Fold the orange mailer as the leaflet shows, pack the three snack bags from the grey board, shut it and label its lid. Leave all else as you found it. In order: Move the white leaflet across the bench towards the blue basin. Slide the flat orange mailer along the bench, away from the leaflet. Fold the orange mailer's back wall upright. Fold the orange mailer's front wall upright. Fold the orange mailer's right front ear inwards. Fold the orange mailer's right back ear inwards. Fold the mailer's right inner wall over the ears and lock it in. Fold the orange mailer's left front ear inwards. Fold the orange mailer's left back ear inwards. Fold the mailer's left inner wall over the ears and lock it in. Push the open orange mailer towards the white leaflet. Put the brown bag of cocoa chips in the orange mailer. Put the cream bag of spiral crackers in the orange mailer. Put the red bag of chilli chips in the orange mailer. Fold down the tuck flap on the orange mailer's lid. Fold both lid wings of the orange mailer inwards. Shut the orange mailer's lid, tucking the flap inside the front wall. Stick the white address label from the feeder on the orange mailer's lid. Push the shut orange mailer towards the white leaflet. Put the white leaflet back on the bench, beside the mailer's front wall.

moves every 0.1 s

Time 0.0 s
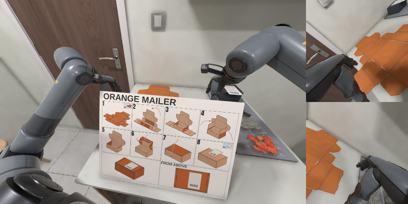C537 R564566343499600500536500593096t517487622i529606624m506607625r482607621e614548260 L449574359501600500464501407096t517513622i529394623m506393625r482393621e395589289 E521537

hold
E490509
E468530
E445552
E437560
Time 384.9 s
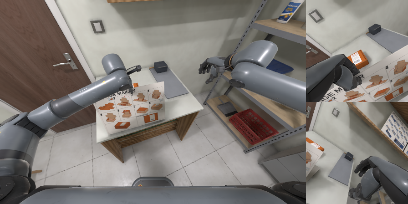C550 R567582360496598521483479596048t517514624i526579625m506579625r485579621e627551254 L470606361522597489531482406000t517461623i524448624m506447624r487447620e398580288 E500550

L495507513
L495507513498500500500
L496507512
L496507512499499500500e506505502
L495507512499499499500
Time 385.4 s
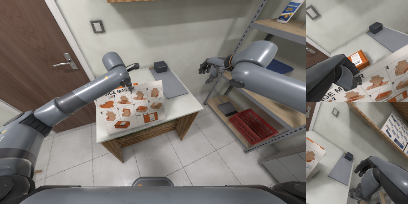C550 R567582360496598521483479596048t517514624i526579625m506579625r485579621e627552254 L468609368523596486531479407000t517461623i524448624m506447624r487446620e400581289 E500550

L495507512499500499500
L495507512499500500500
L495507511499500500500
L496506511499500500500
L497504506
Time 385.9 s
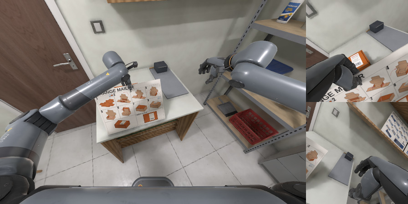C550 R567582360496598521483479596048t517514624i526579625m506579625r485579621e627552254 L466612374524596483530476408000t517461623i524447625m506447624r487446620e403581291 E500550

hold
hold
hold
Rt500496500i500504500m500505500r500505500 L498505502t503484494i499510496m500503499r500502499
Rt500490500i501510500m500510500r499510500 L499505501t500499500i500501500m500501500r500500501
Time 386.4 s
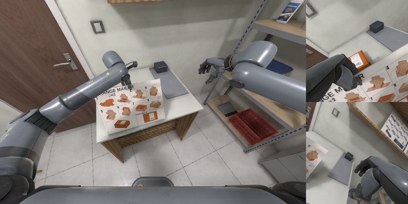C550 R567582360496598521483479596053t516512624i527581625m506582625r484582621e627552254 L466612375524596484530477407000t517462623i524447625m506447624r487446620e403581292 E500550

Rt500485500i501514500m500515500r499515500 Lt500501500i500499500m500499500r500499500
Rt500483500i502516500m500517500r499515500 Lt500501500i500498500m500498500r500498500
Rt500485499i501511501m500514500r499512499 Lt500500499i500497500m500497500r500497500
Rr499509500 Lt500501499i500497500m500496500r500496500
Ri500503499 Lt500506499i501491500m500491500r499491500
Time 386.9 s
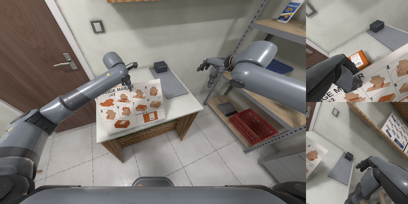C550 R567582360496598520483479596093t516491623i528600625m506602625r483601621e627551254 L466613374524596483530476408005t517466624i524444625m506444624r487443620e403581291 E500550

Rr500502500 Lt500513499i501486500m500487500r499491500
Lt500519499i502483500m500486500r499488501
Lt500519500i502482500m500485501r499486501
Lt500517501i502482500m500483501r498481501
Lt500515501i502482500m500482501r498478500
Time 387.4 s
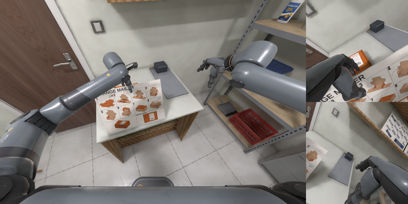C550 R567582360496598520483479596093t516491623i528598626m506602625r482603621e627551254 L466613374524596483530477408058t517492624i527417625m506419625r484419622e403581291 E500550

Lt500515500i502483500m500480500r498480500
Lt500513500i501486500m500481499r499485499
Lt500510499m500488499r499489499
Li500496500
Li500497500
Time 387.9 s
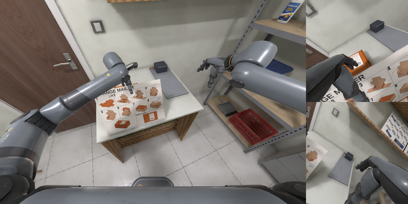C550 R567582360496598520483479596093t516491623i528598626m506602625r482603621e627551254 L466613374524596483530477408094t517509623i529399625m506398624r482398621e403581291 E500550

Lr500499500
hold
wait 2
L500499500
hold
L500499499
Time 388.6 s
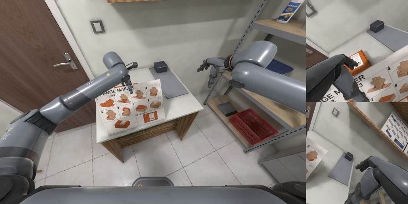C550 R567582360496598520483479596093t516491623i528598626m506602625r482603621e627551254 L466613374524596484530477408094t517509623i529399625m506398624r482397621e403581291 E500550

L500499499
hold
hold
L500499500
L500499499
L500499499
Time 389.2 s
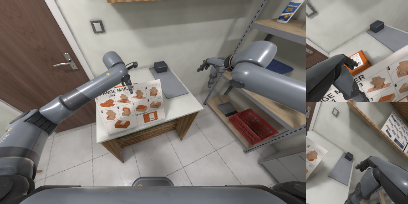C550 R567582360496598520483479596093t516491623i528598626m506602625r482603621e627551254 L466612374524596484530477408094t517509623i529399625m506398624r482397621e403581291 E500550

L500493500
L499483501
L499476501
L500473501
L499475497
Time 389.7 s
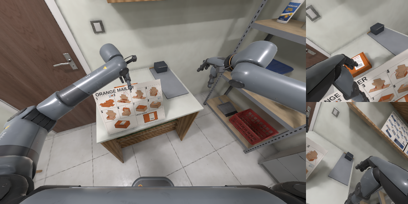C550 R567582360496598521483479596093t516491623i528598626m506602625r482603621e627551254 L466603374524596484530477408094t517509623i529399625m506398624r482397621e403578293 E500550

L498478489502500500500
L497483478503500501500
L495488468504500502500e481498484
L494490461505500502500
L494492457506500502500
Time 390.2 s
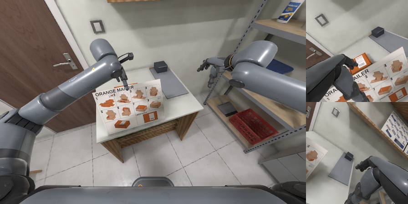C550 R567582360496598520483479596093t516491623i528598626m506602625r482603621e627551254 L463595362522597490531484406094t517509623i529399625m506398624r482397621e395576287 E500550

L495493455506500502500
L495493455506500502500
L496494465504500502500
L498498483
hold
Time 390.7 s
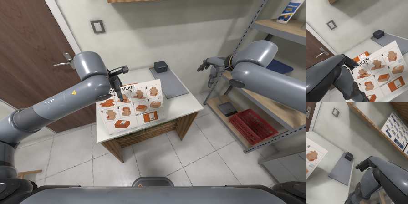C550 R567581360496598521483479596093t516491623i528598626m506602625r482603621e627551254 L461591344519598500532494405094t517509623i529399625m506398624r482397621e387576276 E500550

hold
hold
hold
hold
R499499498
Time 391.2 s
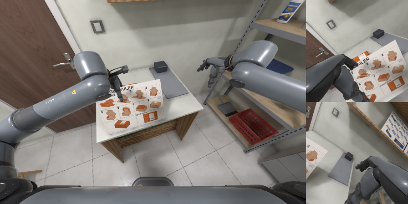C550 R567582360496598521483479596093t516491623i528598626m506602625r482603621e627551254 L461592343518598499532493405094t517509623i529399625m506398624r482397621e387576275 E500550

hold
L500500500
hold
hold
hold
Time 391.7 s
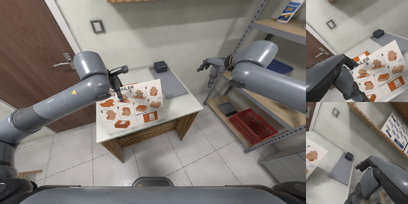C550 R567582360496598521483479596093t516491623i528598626m506602625r482603621e627551253 L461592343518598499532493405094t517509623i529399625m506398624r482397621e387576275 E500550

hold
hold
hold
hold
hold
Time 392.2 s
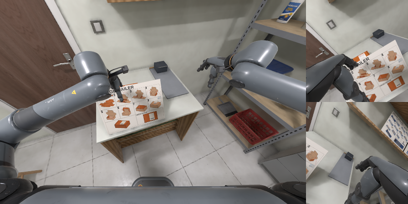C550 R567582360496598521483479596093t516491623i528598626m506602625r482603621e627551253 L461592343518598499532493405094t517509623i529399625m506398624r482397621e387576275 E500550

done
